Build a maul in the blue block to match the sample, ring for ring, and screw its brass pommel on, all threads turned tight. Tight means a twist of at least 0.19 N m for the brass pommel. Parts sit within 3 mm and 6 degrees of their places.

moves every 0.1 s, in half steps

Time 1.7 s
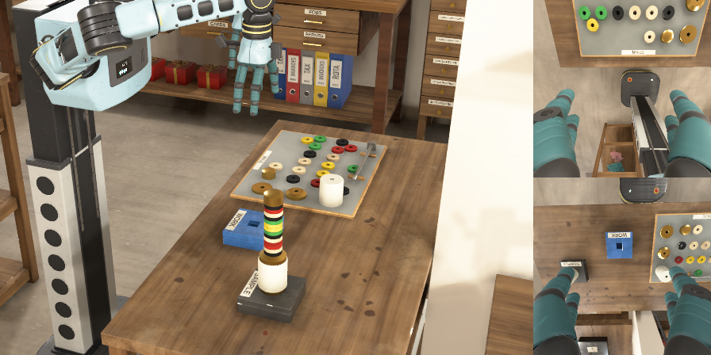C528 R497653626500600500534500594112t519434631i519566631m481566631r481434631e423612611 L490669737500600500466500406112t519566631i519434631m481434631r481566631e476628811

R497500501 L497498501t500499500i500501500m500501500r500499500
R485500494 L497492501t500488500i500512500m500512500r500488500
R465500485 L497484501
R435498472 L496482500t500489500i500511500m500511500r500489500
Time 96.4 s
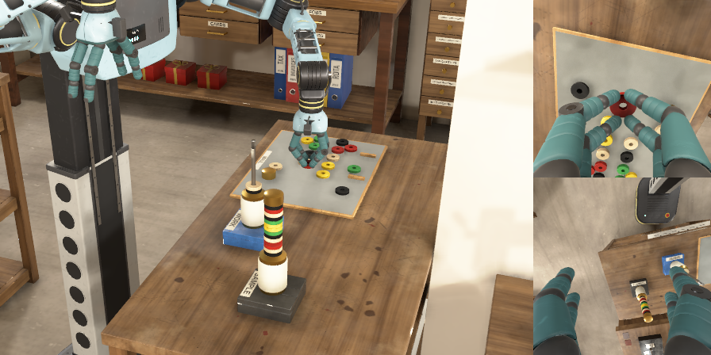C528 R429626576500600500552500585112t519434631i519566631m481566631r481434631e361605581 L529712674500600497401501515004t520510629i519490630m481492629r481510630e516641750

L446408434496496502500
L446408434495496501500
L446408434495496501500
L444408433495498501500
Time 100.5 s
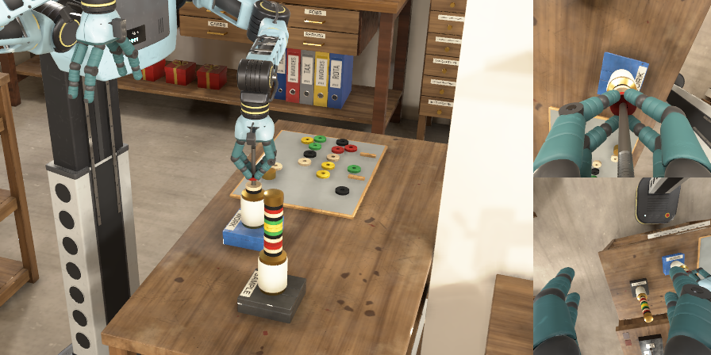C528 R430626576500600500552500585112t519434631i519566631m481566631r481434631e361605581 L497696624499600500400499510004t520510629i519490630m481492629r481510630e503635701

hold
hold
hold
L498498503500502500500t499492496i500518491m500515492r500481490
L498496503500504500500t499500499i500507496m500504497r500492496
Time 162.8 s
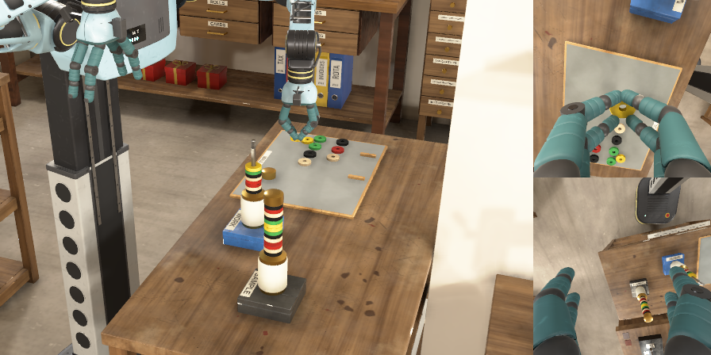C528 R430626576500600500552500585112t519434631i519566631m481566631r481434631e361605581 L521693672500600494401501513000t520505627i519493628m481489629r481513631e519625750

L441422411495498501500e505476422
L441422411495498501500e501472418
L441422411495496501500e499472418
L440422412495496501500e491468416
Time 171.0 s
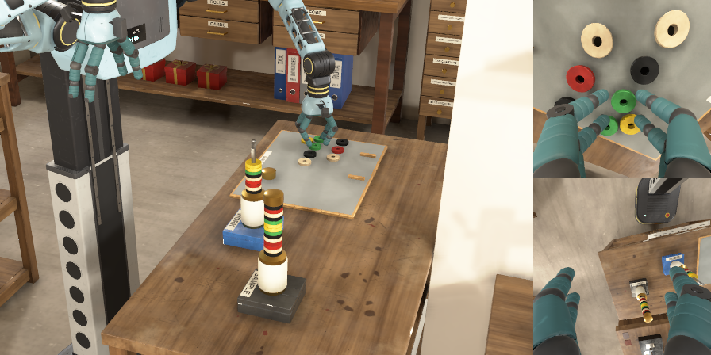C528 R430626576500600500552500585112t519434631i519566631m481566631r481434631e361605581 L538729738500600500402500481032t519524631i519476631m481476631r481524631e503628788

hold
L497498501
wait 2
L497512501t500495500i500506500m500505500r500496500
L496524500
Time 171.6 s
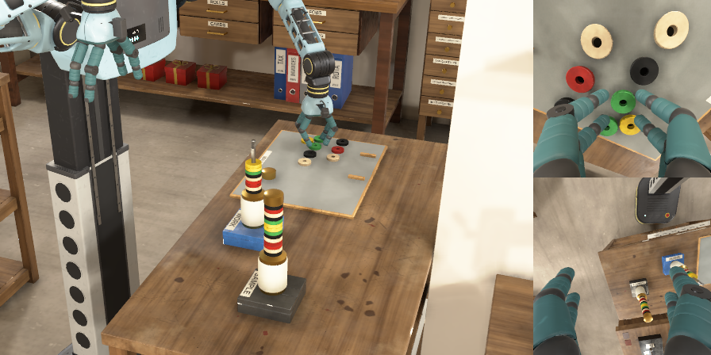C528 R430626576500600500552500585112t519434631i519566631m481566631r481434631e361605581 L538729738500600500402500481030t519523631i519477631m481477631r481524631e503628787

L496522500t500495500i500506500m500505500r500495500
Lt500495500i500506500m500505500r500496500
L497502501500500500500t500495500i500506500m500505500r500496500
Lt500495500i500506500m500505500r500496500
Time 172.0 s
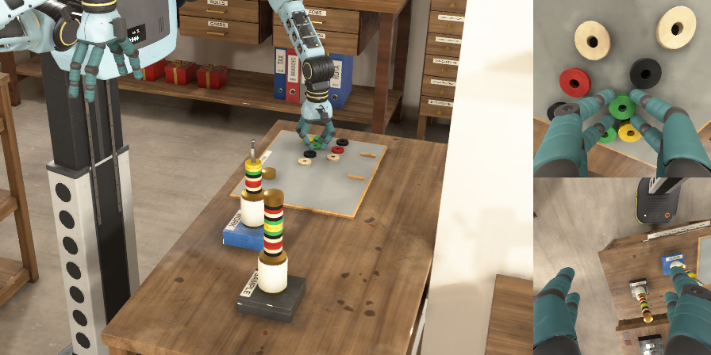C528 R430626576500600500552500585112t519434631i519566631m481566631r481434631e361605581 L538732737500600500402500481016t519516631i519484632m481483631r481518631e504629786

Lt500495500i500506500m500505500r500496500
Lt500499500i500503499m500502500r500499500
Lt500494497i500511495m500510496r500490496
Lt500488494i500520490m500519491r500481492
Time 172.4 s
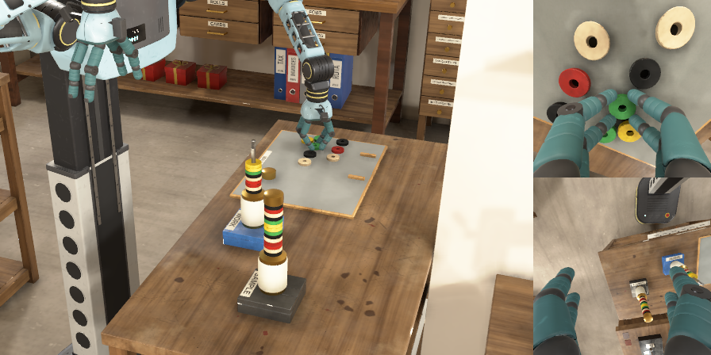C528 R430626576500600500552500585112t519434631i519566631m481566631r481434631e361605581 L537732737500600500402500481012t519514632i519486632m481484632r481517631e504629786

Lt500485493i500523488m500524488r500476489
Lt499490495i500516492m500519491r500482492
Lt499492497i500516492m500517492r500482492
L497500501i500517491m500519491r500481491
L497482498t499491496i500518490m500520490r500480490
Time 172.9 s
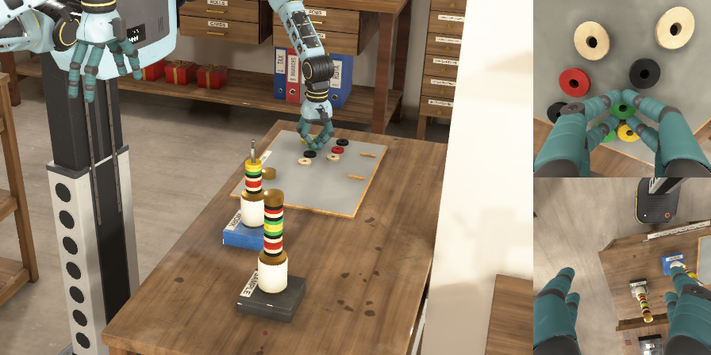C528 R430626576500600500552500585112t519434631i519566631m481566631r481434631e361605581 L537732737500600500402500481000t520506628i519493629m481489629r481513630e504629786

L494460490
L487436467498504499500
L475426439497506501500
L466426416497508501500
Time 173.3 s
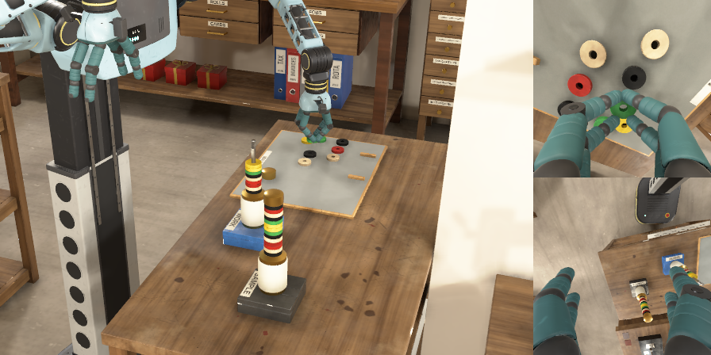C528 R430626577500600500552500585112t519434631i519566631m481566631r481434631e361605581 L535723732500600499401500483000t520506628i519493629m481490629r481514630e502627788

L462430402497508501500
L460434394497508501500e535488460
L460434394496508500500e536492454
L460434394496508500500e538492446
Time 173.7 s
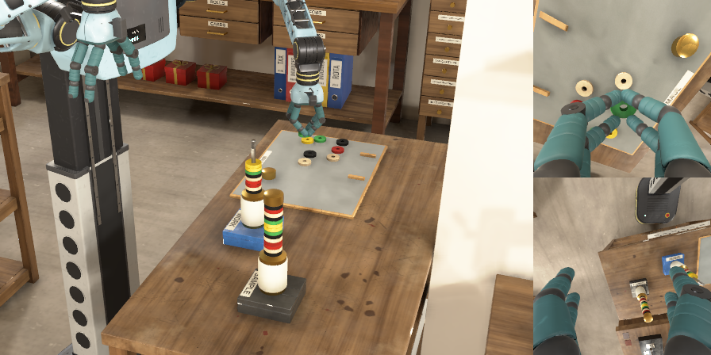C528 R430626576500600500552500585112t519434631i519566631m481566631r481434631e361605581 L529712716500600498401500487000t520506628i519493629m481490629r481514630e507625782

L459436395495510501500e537492443
L457436394495510501500
L456436396495510501500
L457434394496508500500
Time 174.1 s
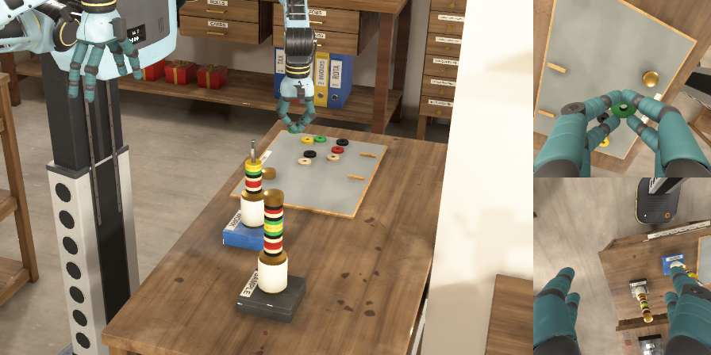C528 R430626576500600500552500585112t519434631i519566631m481566631r481434631e361605581 L521699695500600495400500494000t520506628i519493629m481490629r481514630e514624771

L459436395496508500500
L459436395496508500500e530478409
L459436395495508501500
L459434395495508501500
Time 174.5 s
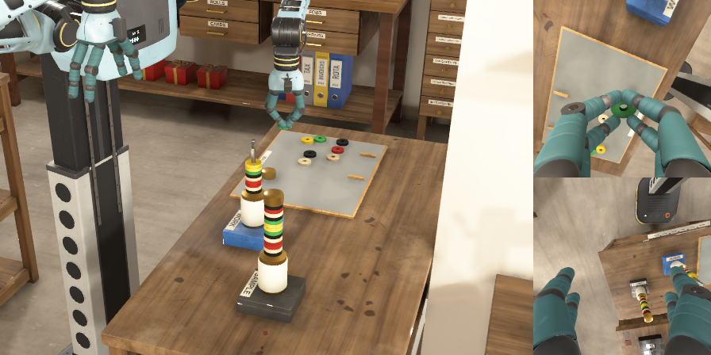C528 R430626576500600500552500585112t519434631i519566631m481566631r481434631e361605581 L514688676500600493400500499000t520506628i519493629m481490629r481514630e519621755

L458434397495510501500
L458434397496510500500
L458436397496508500500
L458436397496508500500
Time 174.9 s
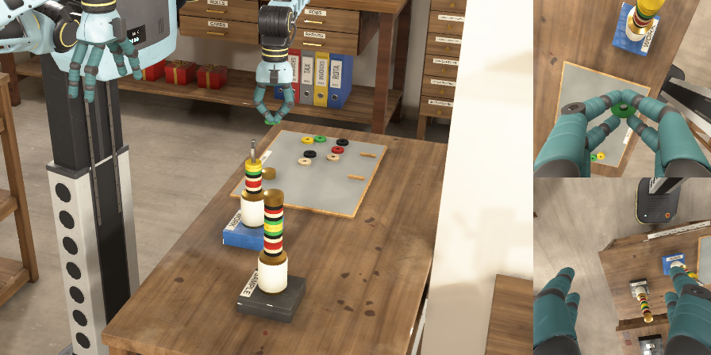C528 R430626576500600500552500585112t519434631i519566631m481566631r481434631e361605581 L506677658499600491400500504000t520506628i519493629m481490629r481514630e520617738

L459440398493508500500e484474403
L462448402494508499500e478474406
L468460408
L476476426
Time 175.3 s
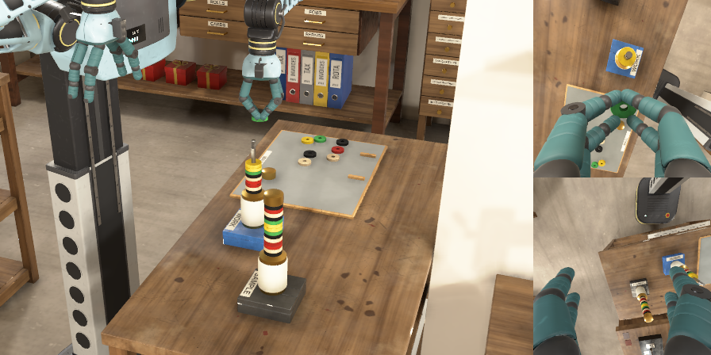C528 R429626576500600500552500586112t519434631i519566631m481566631r481434631e361605581 L499667639499599489400500509000t520506628i519493629m481490629r481514630e516613720

L483488446497502501500
L490494469
L496498484
hold
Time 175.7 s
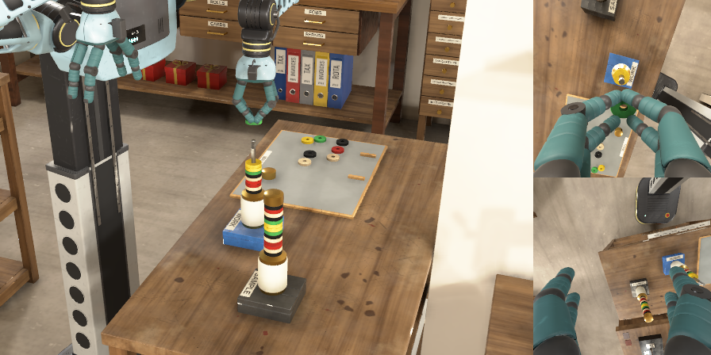C528 R429626576500600500552500585112t519434631i519566631m481566631r481434631e361605581 L497665631498599489400499509000t520506628i519493629m481490629r481514630e512613713

hold
L499498502498500499500
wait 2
L500500504
hold
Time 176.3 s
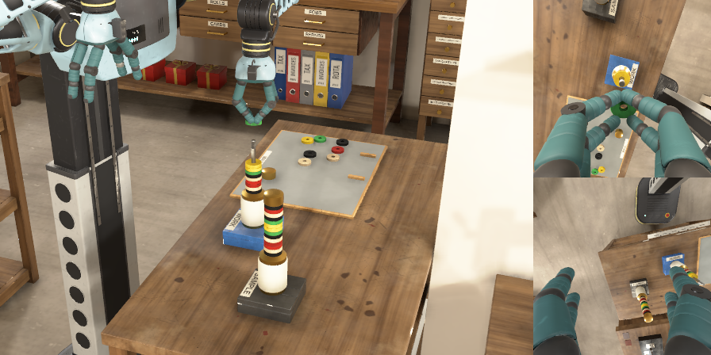C528 R429626576500600500552500585112t519434631i519566631m481566631r481434631e361605581 L497666631499599488400500509000t520506628i519493629m481490629r481514630e512613712

L499506490
L499514465
L498522455
L497524468
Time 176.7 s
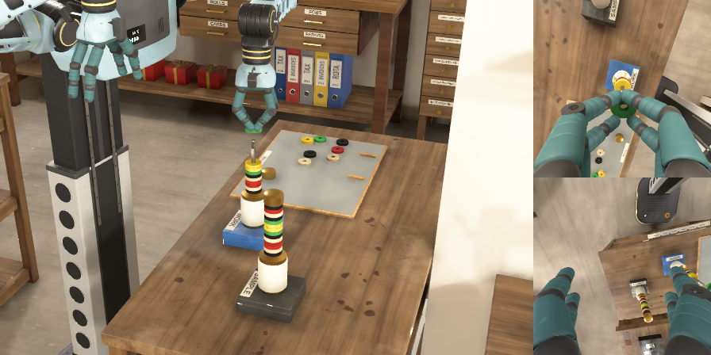C528 R429626576500600500552500585112t519434631i519566631m481566631r481434631e361605581 L497668625499599488400500509000t520506628i519493629m481490629r481514630e510614708

L498522487
L499518502
L501516505
L500516507
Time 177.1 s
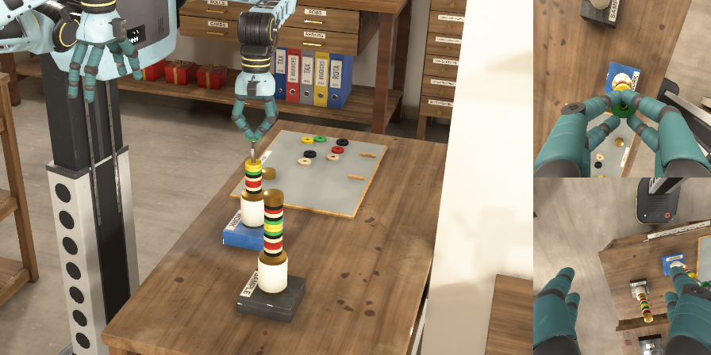C528 R430626576500600500552500586112t519434631i519566631m481566631r481434631e361605581 L497672624499599488400500509000t520506628i519493629m481490629r481514630e509616706

L499518506
L499520506
L499528506
L499536506
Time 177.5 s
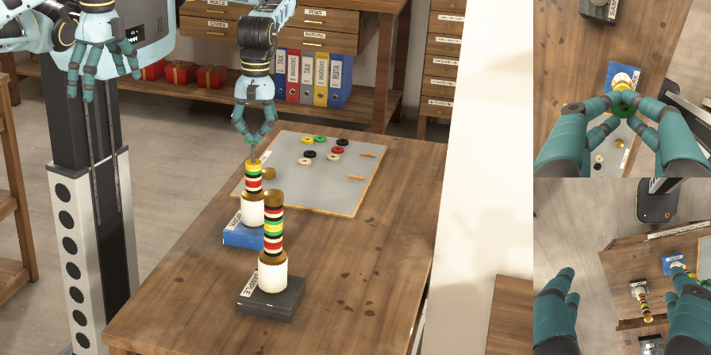C528 R429626576500600500552500585112t519434631i519566631m481566631r481434631e361605581 L497675625499599488400500509000t520505628i519493629m481490629r481514630e509617707

L501534503503500499500e496508495
L499524502505500499500
L497526501510500499500
L496532500513500498500
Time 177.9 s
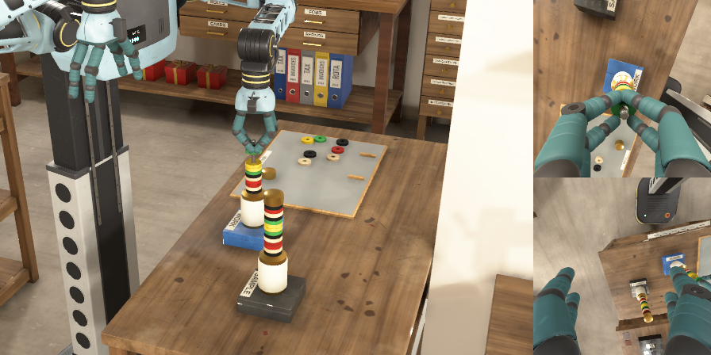C528 R430626576500600500552500586112t519434631i519566631m481566631r481434631e361605581 L497681624499600492400500509000t520505628i519493629m481490629r481514630e508619705

L497534498513500498500
L498528499510500499500
L500516500
hold
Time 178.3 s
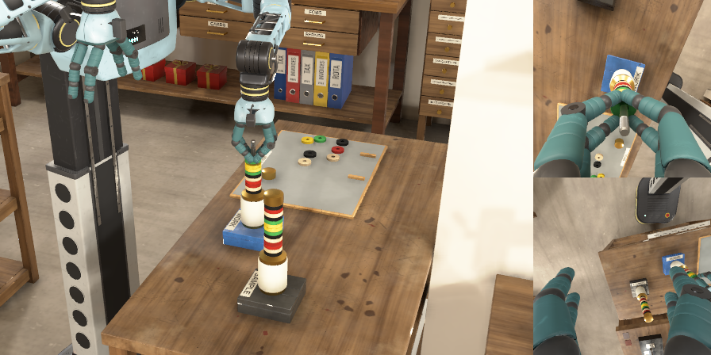C528 R430626576500600500552500585112t519434631i519566631m481566631r481434631e361605581 L497685624500600498400500510000t520505628i519493629m481490629r481514630e505621701

hold
L500498504500500500500
hold
hold
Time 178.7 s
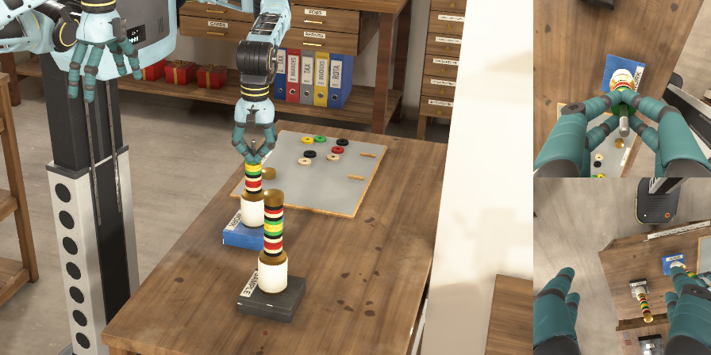C528 R429626576500600500552500585112t519434631i519566631m481566631r481434631e361605581 L497685624500600498400500510000t520505628i519493629m481490629r481514630e505621701

hold
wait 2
L499498506
hold
hold
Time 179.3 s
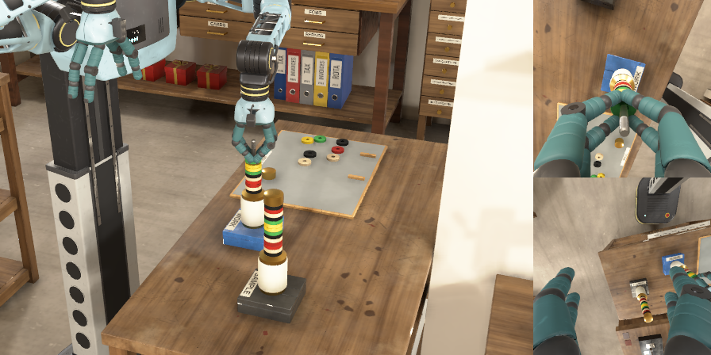C528 R429626576500600500552500585112t519434631i519566631m481566631r481434631e361605581 L497685624500600498400500510000t520505628i519493629m481490629r481514630e505621701

L500500504
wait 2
L498498503500502500500t499495497i500514492m500516492r500481491
L498498503500504500500t499504501i500502498m500504498r500492497
L498496503500506500500t499515503i500488502m500491501r500505500
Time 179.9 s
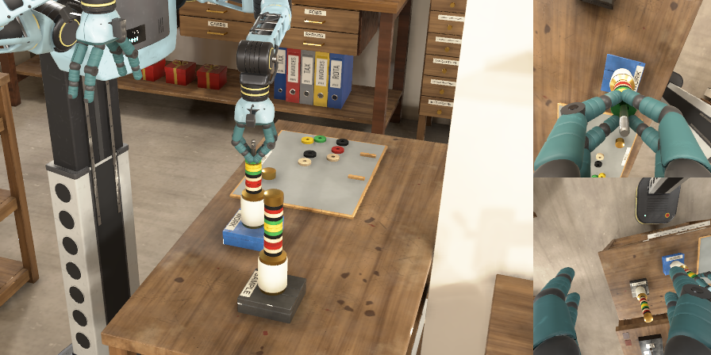C528 R429626576500600500552500585112t519434631i519566631m481566631r481434631e361605581 L497685624500600498401500511000t520506628i519493628m481490629r481514630e505622701

L500496504500506500500t499518503i500483503m500486502r500510501
L500496504500506500500t499515502i500482503m500484502r500512502
L500494504500506500500t499507500i500490501m500491501r500508501
L499476506t499502500r500503500
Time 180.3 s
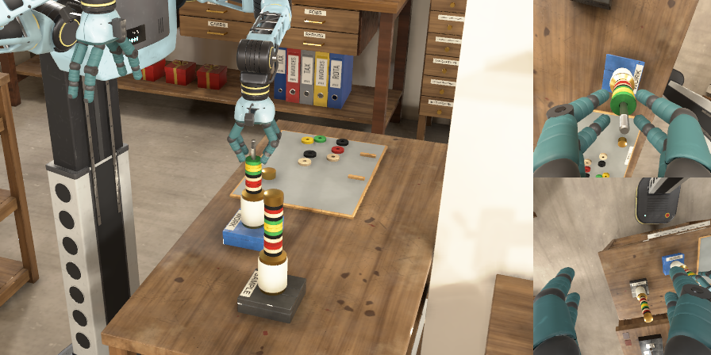C528 R429626576500600500552500585112t519434631i519566631m481566631r481434631e361605581 L497685624500600498401500515032t519524631i519476631m481476631r481524631e505621701

L500458516
L502458552
L507470592e547474582
L514492624500500500500
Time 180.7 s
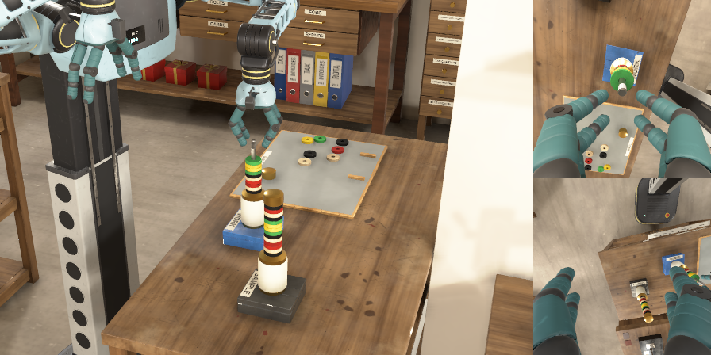C528 R429626576500600501552499585112t519434631i519566631m481566631r481434631e361605581 L497679631500600498401500515033t518524631i519476631m481476631r481524631e510618708

L522508635
L530526633
L534540626
L540552620
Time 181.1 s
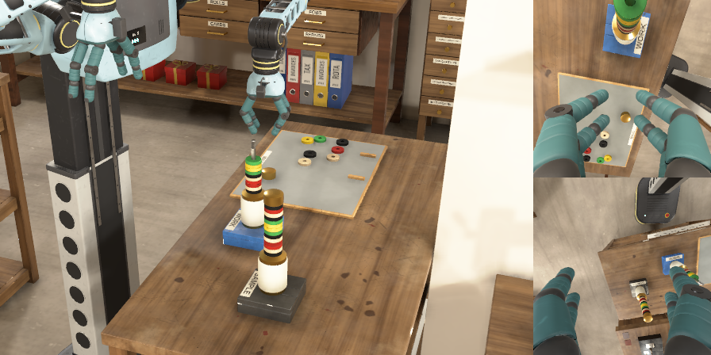C528 R430626576500600500552500585112t519434631i519566631m481566631r481434631e362606581 L503682654500600497401501515033t518524631i519476631m481476631r481524631e518618729

L543560617e508518606
L546562616e500518604
L546562616503500499500e493514600
L546562616
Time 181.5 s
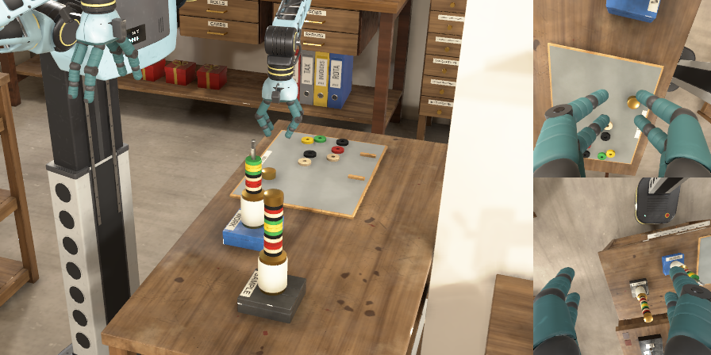C528 R430626576500600500552500586112t519434631i519566631m481566631r481434631e361605581 L512694676500600498401500515033t518524631i519476631m481476631r481524631e519621749

L545562614503502499500
L545562614
L545562614
L544560615503500499500
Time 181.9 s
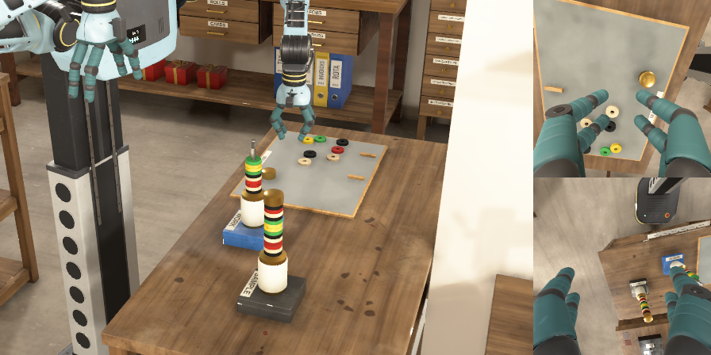C528 R430626576500600500552500585112t519434631i519566631m481566631r481434631e361605581 L521705696500600498401500516033t518524631i519476631m481476631r481524631e515625767

L545560614e465504572
L544560613
L543560610
L539566601
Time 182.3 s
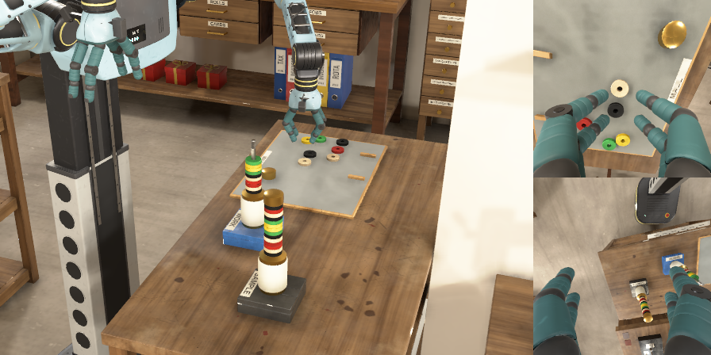C528 R430626576500600500552500585112t519434631i519566631m481566631r481434631e361605581 L529716715500600499401500516033t518524631i519476631m481476631r481524631e509626779

L533570586
L523568560
L512558535
L505536515
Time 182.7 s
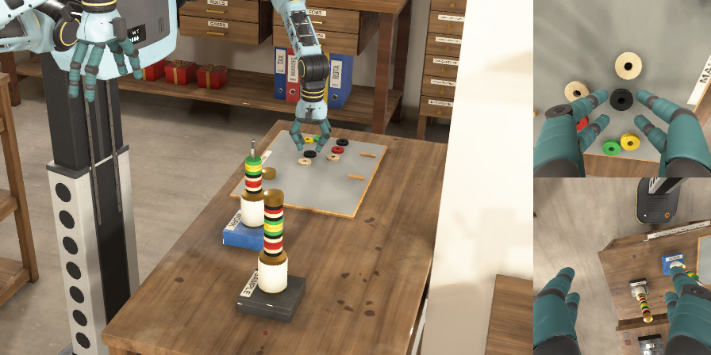C528 R430626577500600500552500585112t519434631i519566631m481566631r481434631e361605581 L533728725499600499401500516033t518524631i519476631m481476631r481524631e507629782

L501516505501500498500
hold
hold
L497498501
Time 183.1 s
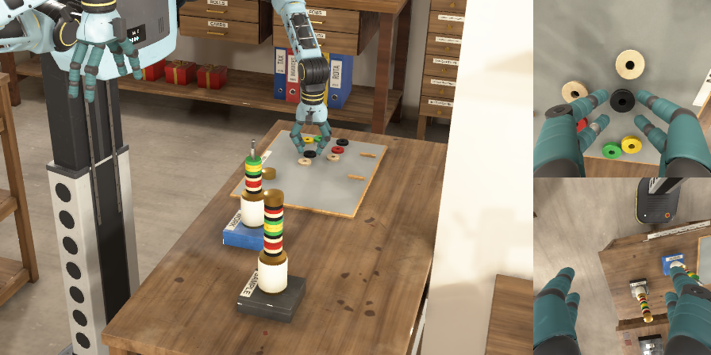C528 R430626576500600500552500585112t519434631i519566631m481566631r481434631e361605581 L533729726500600500401500516033t518524631i519476631m481476631r481524631e507629782

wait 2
L498500499
L497500498
hold
L498498499
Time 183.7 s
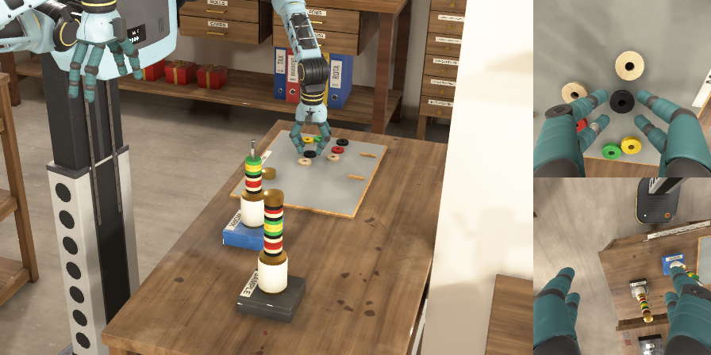C528 R430626576500600500552500585112t519434631i519566631m481566631r481434631e361605581 L533729725500600500401500516033t518524631i519476631m481476631r481524631e507629781

hold
hold
hold
L499512502t500496500i500505500m500505500r500496500
L499522502
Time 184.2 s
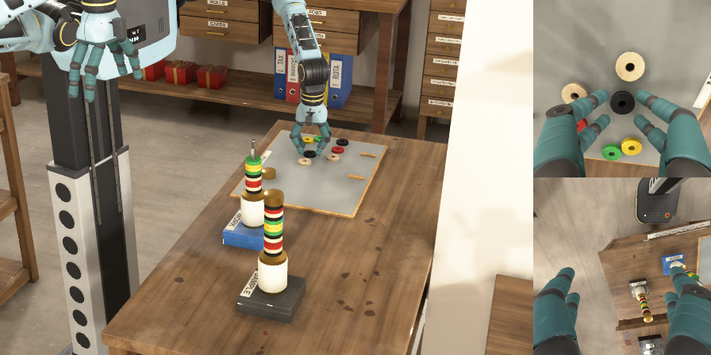C528 R430626576500600500552500585112t519434631i519566631m481566631r481434631e361605581 L533730725500600500401500516029t518522631i519478631m481478631r481522631e507630781

L499522502t500496500r500496500
Lt500496500i500505500m500505500r500496500
Lt500496500i500504500m500505500r500496500
Lt500496500i500504500r500496500
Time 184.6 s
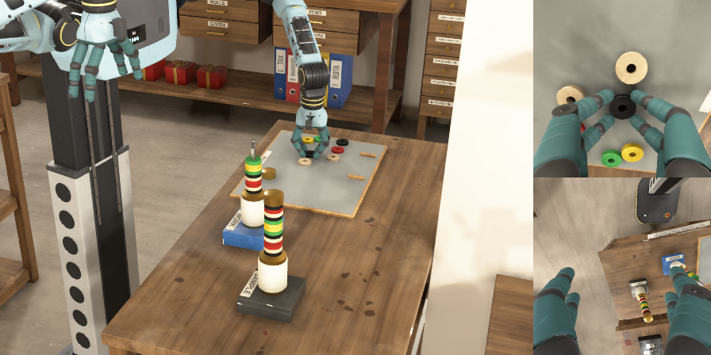C528 R430626576500600500552500585112t519434631i519566631m481566631r481434631e361605581 L533732725500600500401500516018t518517631i519483631m481483631r481518631e508631780

Lt500496500i500505500m500505500r500496500
Lt500496500m500505500r500496500
Lt501500500i500501500m500501500r500499500
Lt500495498i500509496m500509496r500491497
Lt500489495i500518492m500518491r500482492
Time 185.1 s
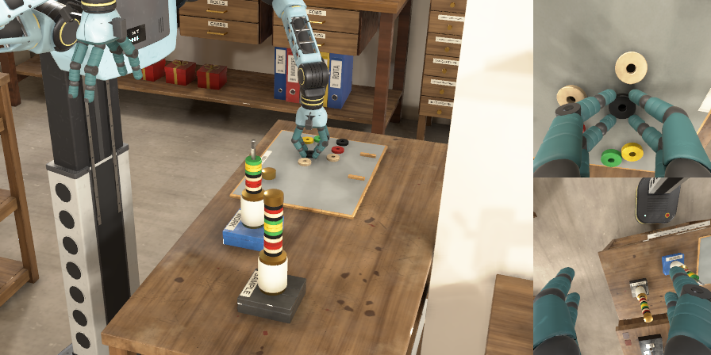C528 R430626576500600500552500585112t519434631i519566631m481566631r481434631e361605581 L533732725500600500401500516014t519515631i519485631m481485631r481516631e508631780

Lt500485493i500523488m500523488r500477488
Lt500491496i500515493m500516493r500484493
L497498501t499491497i500516493m500516493r500484493
L497482498t499490496i500517492m500517492r500482492
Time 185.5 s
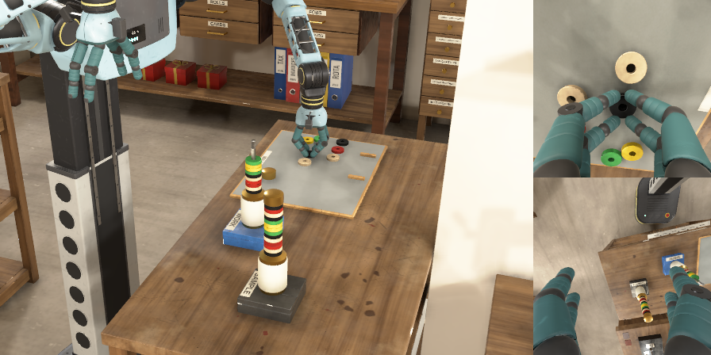C528 R430626576500600500552500585112t519434631i519566631m481566631r481434631e361605581 L533732725500600500401500516004t519511629i519490629m481490629r481512629e508631780

L494460490i500518491m500518491r500481491
L487436467t499489495i500518490m500518491
L476422442497500501500e508478493
L466420418497498501500e519482474
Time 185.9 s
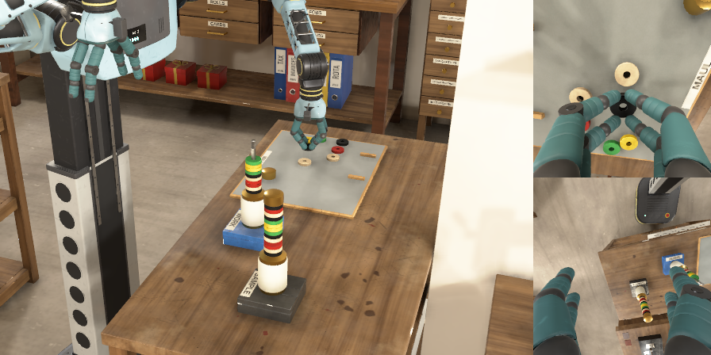C528 R430626577500600500552500585112t519434631i519566631m481566631r481434631e361605581 L531723720500600499401500516003t520510629i519491629m481491629r481512630e508628781

L463422405496498502500e526484462
L459426398496498502500e531488451
L459430398495498501500e531488446
L459430398e532484440
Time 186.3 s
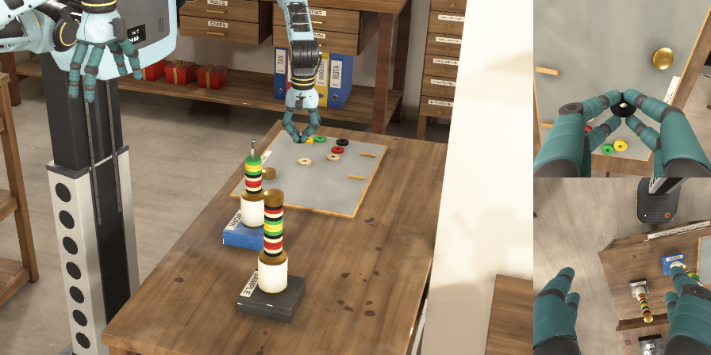C528 R430626576500600500552500585112t519434631i519566631m481566631r481434631e361605581 L525711705500600497401500515002t520509629i519491629m481491629r481512630e512625774

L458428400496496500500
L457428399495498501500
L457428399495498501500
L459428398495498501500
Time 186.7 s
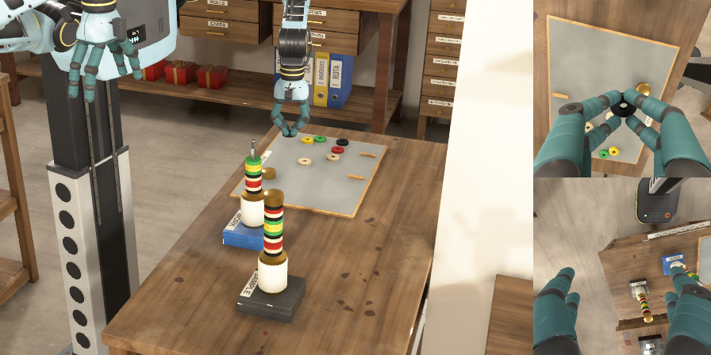C528 R430626576500600500552500585112t519434631i519566631m481566631r481434631e361605581 L518698687500600495401501513002t520509629i519491629m481492629r481512630e517623761

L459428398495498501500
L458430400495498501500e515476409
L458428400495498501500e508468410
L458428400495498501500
